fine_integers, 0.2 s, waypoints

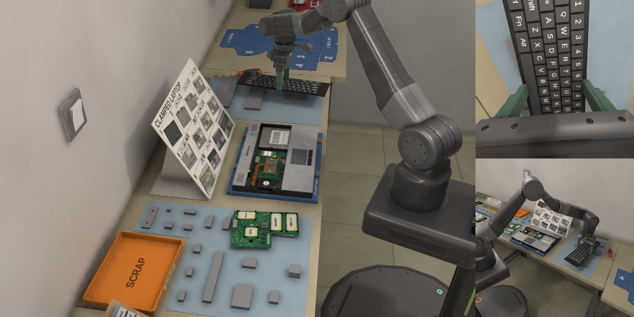R 625 -338 875, 0 1 -100, -17 99 1, 86. Base. Camera -28 1139 1744, 40 -69 -60, -87 -48 -2
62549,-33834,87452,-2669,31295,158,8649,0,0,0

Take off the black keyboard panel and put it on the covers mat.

63781,-37294,85423,-4707,31036,54,7651,-13,21,0
